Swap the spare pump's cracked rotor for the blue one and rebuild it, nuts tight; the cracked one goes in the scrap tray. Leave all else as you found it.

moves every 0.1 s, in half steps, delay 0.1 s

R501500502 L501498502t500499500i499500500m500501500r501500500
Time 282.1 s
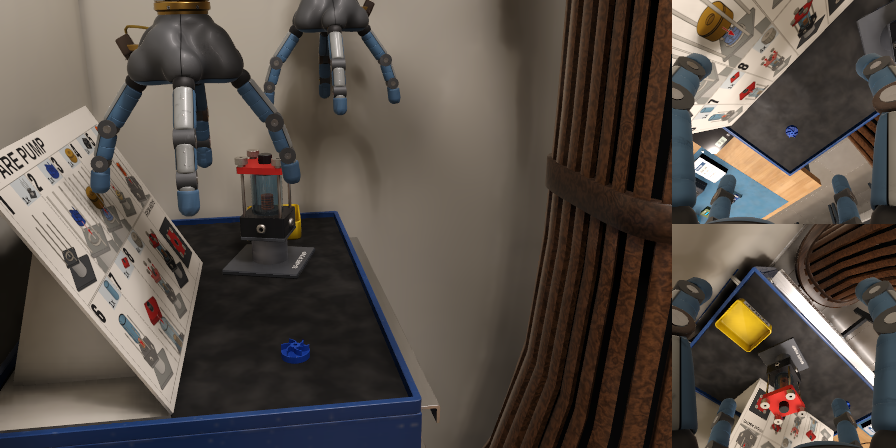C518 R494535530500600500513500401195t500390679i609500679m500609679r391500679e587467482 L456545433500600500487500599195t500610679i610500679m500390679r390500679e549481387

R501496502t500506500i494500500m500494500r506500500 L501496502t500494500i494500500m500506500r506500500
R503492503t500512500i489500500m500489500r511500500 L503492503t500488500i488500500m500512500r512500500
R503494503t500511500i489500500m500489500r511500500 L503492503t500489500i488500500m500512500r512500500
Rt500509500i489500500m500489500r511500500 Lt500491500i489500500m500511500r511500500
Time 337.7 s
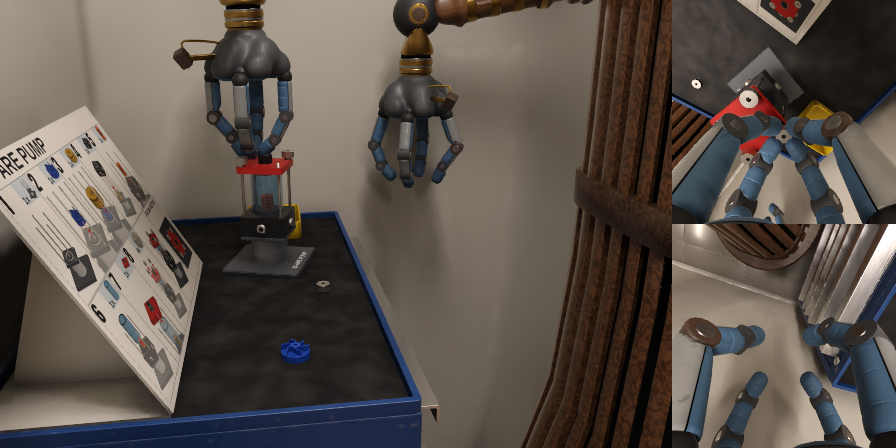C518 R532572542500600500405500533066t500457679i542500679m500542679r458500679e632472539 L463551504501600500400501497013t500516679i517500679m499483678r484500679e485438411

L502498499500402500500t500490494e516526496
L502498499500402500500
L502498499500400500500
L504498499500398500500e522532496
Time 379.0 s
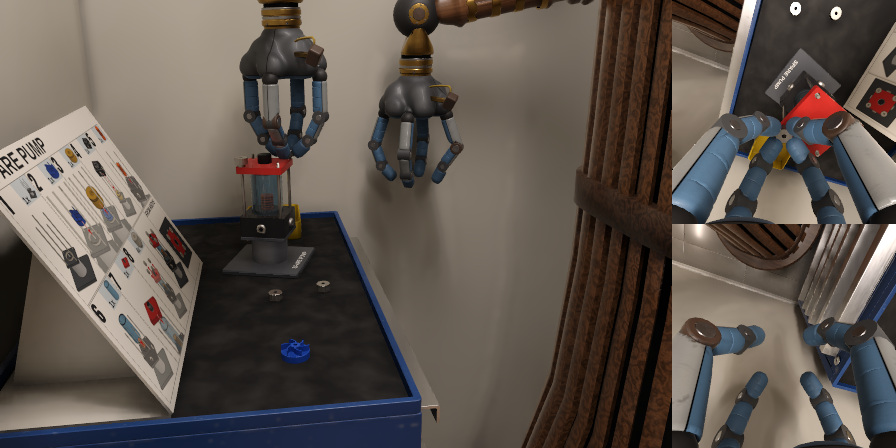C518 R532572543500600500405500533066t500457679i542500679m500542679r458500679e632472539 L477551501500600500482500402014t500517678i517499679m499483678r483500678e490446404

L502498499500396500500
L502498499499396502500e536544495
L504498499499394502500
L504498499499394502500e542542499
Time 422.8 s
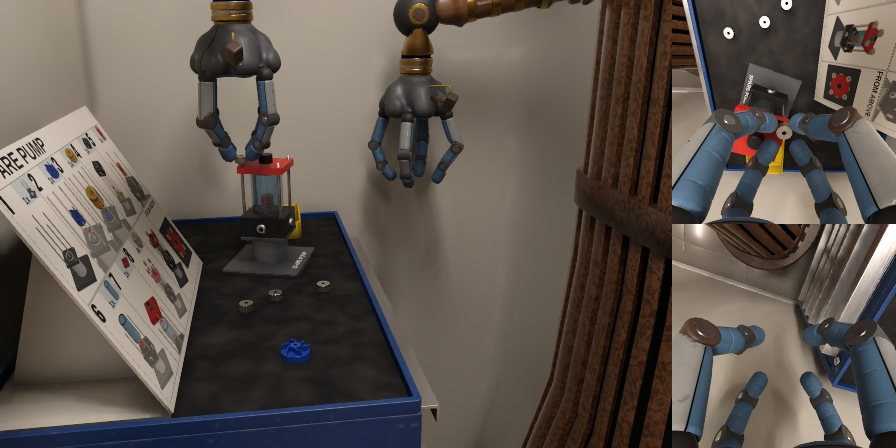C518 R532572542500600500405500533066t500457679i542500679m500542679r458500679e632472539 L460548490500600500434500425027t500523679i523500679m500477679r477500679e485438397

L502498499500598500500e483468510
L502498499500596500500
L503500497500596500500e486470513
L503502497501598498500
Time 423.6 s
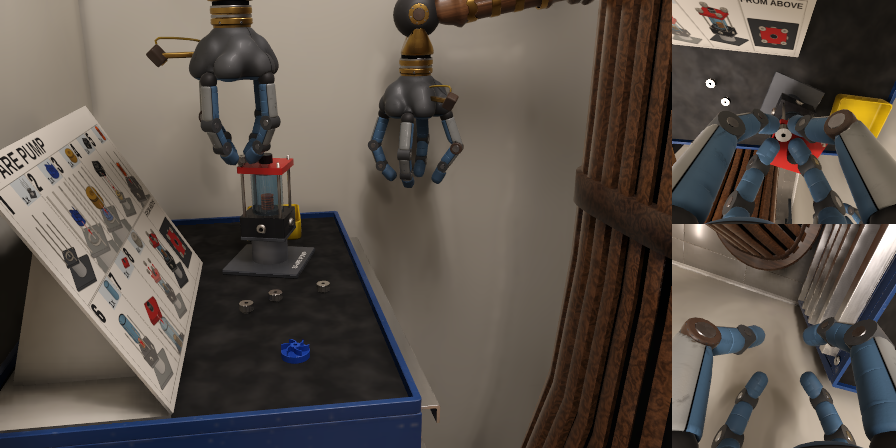C518 R532572542500600500405500533066t500457679i542500679m500542679r458500679e632472539 L460550490500600500420500560020t500519679i520500679m500479679r480500679e478426402

L502498499500516500500t500495500i499500500m500505500r505500500
Lt500499500m500501500r505500500
Lt500497498i495501497m500504497r503500498
L503500497500490500500t500494496i489501494m500509494r507500495
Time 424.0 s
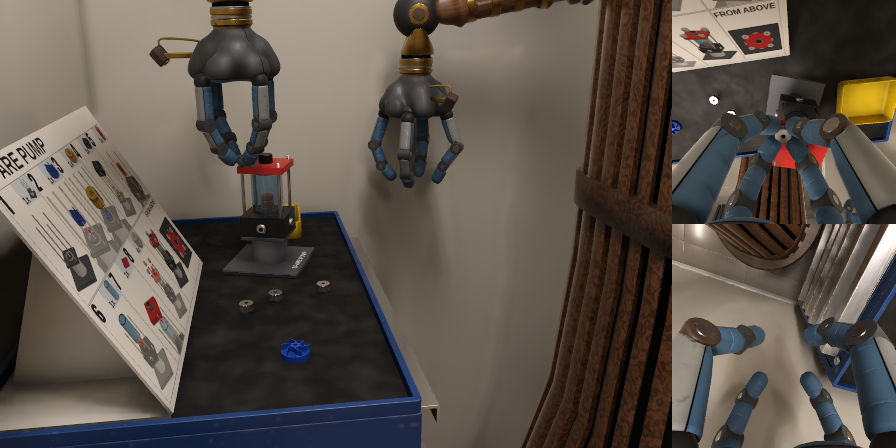C518 R532572543500600500405500533066t500457679i542500679m500542679r458500679e632472539 L460550490500600500429500571016t500517680i519499680m500481680r483500680e477423404

L503500497500454500500t500491495i486500493m500512494r510500494e503508497
L503498497500420500500t500492496
L502498499500406500500t500491495i487499493m500512494r511500494e509520490
L504498499500404500500t500490495i486500493m500513493r513500493
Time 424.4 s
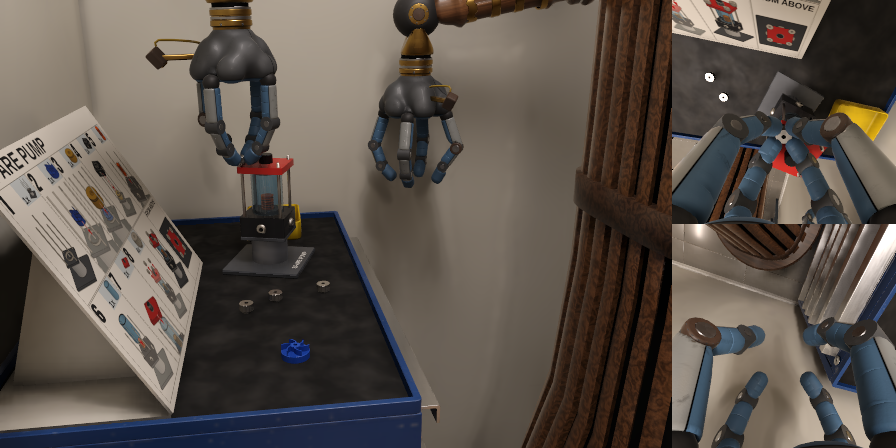C518 R532572543500600500405500533066t500457679i542500679m500542679r458500679e632472539 L460550490500600500404500527013t500516679i516500679m500483679r483500678e478426402

L504498499500404500500t500490494i484500492m500515492r514500492
L504498499500404500500e513526489
L504498499500402500500
L504498499500402500500
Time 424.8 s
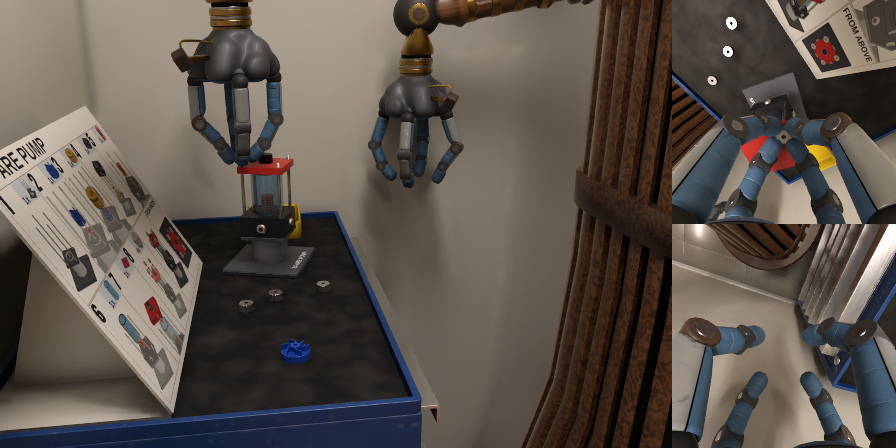C518 R532572542500600500405500533066t500457679i542500679m500542679r458500679e632472539 L460550490500600500407501464013t500516679i516500679m500483679r483500678e480430400

L502498499499404502500e515528492
L502498499499402502500
L502498499500400500500e517530492
L502498499500400500500
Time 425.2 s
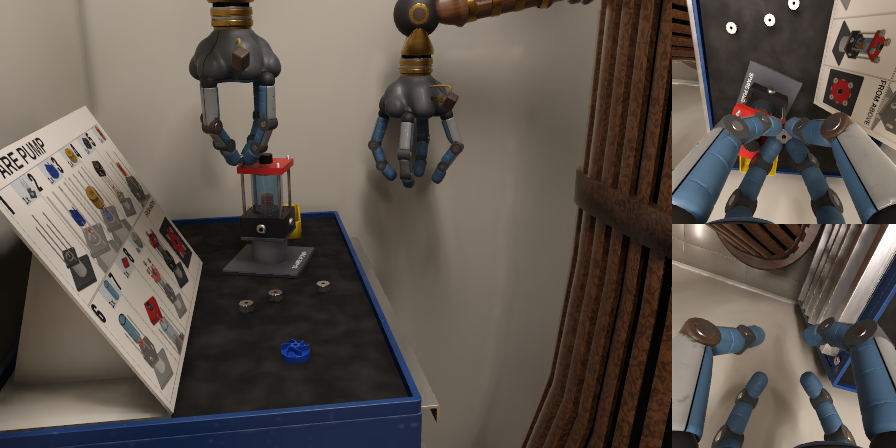C518 R532572542500600500405500533066t500457679i542500679m500542679r458500679e632472539 L460550490500600500456500410013t500516679i516500679m500483678r483500678e484437398

L502498499500400500500
L502498499500400500500e522534494
L502498499500398500500
L502498499499398502500e526536497
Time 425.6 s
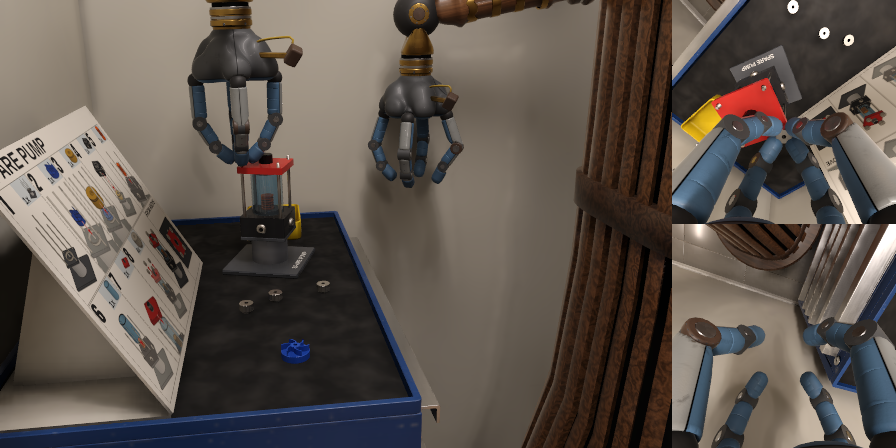C518 R532572542500600500405500533066t500457679i542500679m500542679r458500679e632472539 L460550490501600500531500405013t500516679i516500679m500483679r483500678e489445396

L502498499499400502500
L502498499500400500500e529536500
L502498499500396500500
L502498499499394502500e532538504
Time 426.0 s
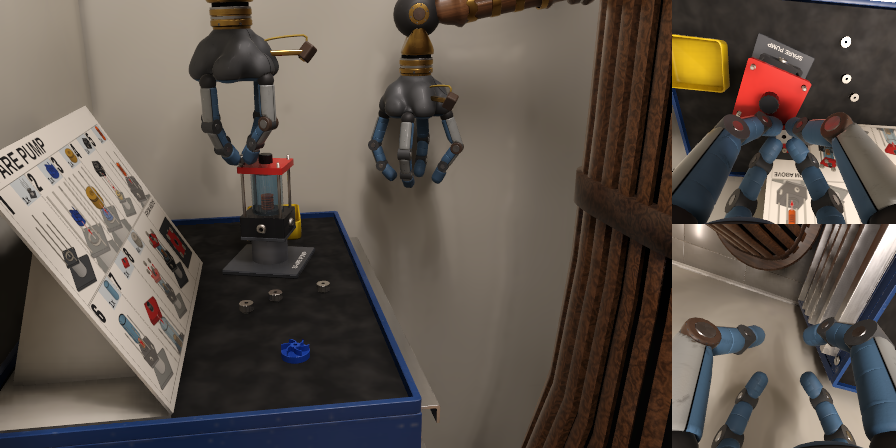C518 R532572542500600500405500533066t500457679i542500679m500542679r458500679e632472539 L460550490501600500589499454013t500516679i516500679m500483678r483500678e495453395

L502498499499394502500
L502498499499396502500e535538507
L502498499500396500500
L502498499500394500500e538534512
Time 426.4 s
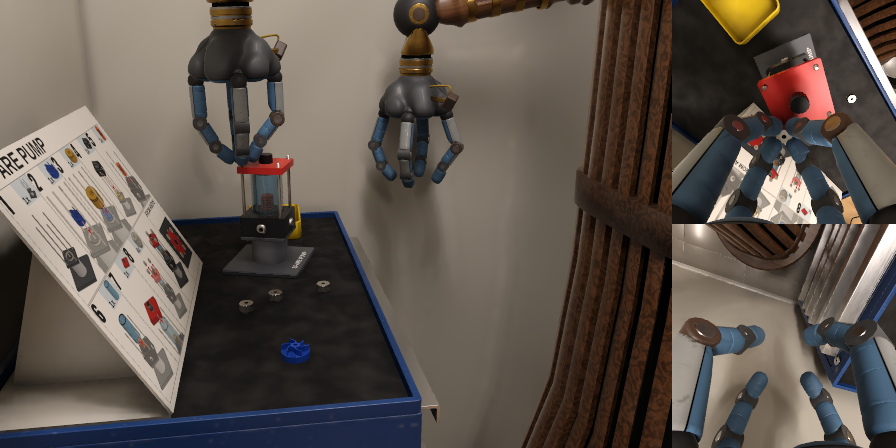C518 R532572542500600500405500533066t500457679i542500679m500542679r458500679e632472539 L460550490500600500595500532013t500516679i516500679m500483678r483500678e503462396

L502496499499394502500
L504496499499396502500e537532516
L505496497499426502500m502514492r514500492
L503496497499470502500
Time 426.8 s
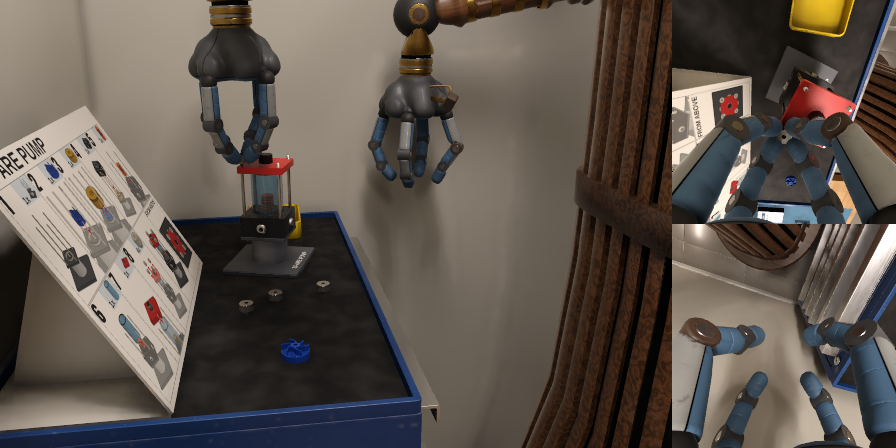C518 R532572542500600500405500533066t500457679i542500679m500542679r458500679e632472539 L460550490501600500545499589013t500516678i516499679m499483679r483500678e511470400

hold
Lt500492496i488501493m502511494r511500494
Lt500493497i489501494m502510495r509500495
L502484499500506500500
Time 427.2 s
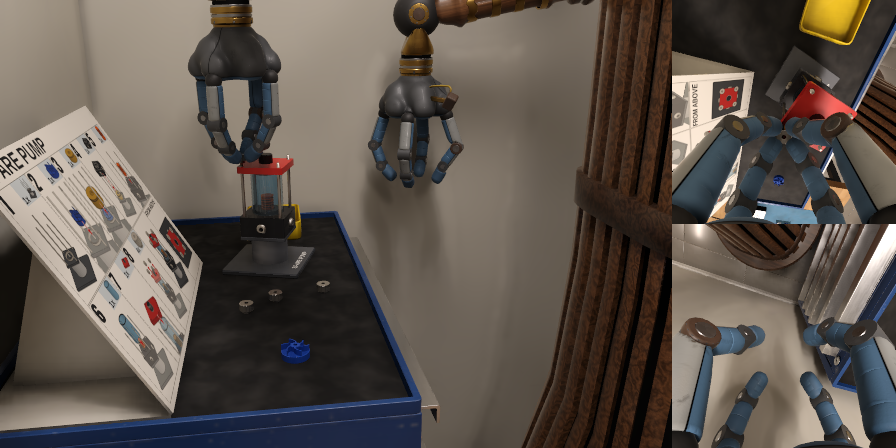C518 R532572542500600500405500533066t500457679i542500679m500542679r458500679e632472539 L460549490500600500539500592013t500516679i516500679m500483679r483500678e513471400

L505464497500514500500t500492496m501509495
L513458483500520500500
L524464463500526500500e503498457
L534478451500528500500t500491495i487500493m501512494r511500494e512504447
